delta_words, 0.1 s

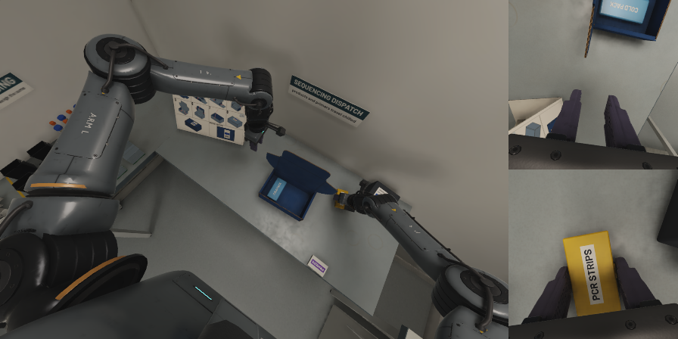R 444 847 191, 9 95 30, 96 0 -29, 58. L 9 611 369, 0 100 0, -51 0 -86, 32. Base. Camera 1664, 0 92 39, 100 0 0

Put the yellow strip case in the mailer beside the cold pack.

R right 0 close 5 L right 0 tipaway 0 B500500500
